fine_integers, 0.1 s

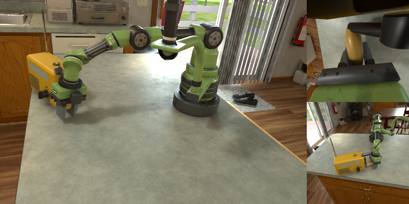R 335 346 29, 18 7 -98, -27 -96 -12, 27. Camera -182 871 458, 34 -82 -47, -90 -42 9
33471,34551,2915,-30065,4348,-2518,2734

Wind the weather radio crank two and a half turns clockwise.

33470,34541,2932,-30062,4337,-2512,2545
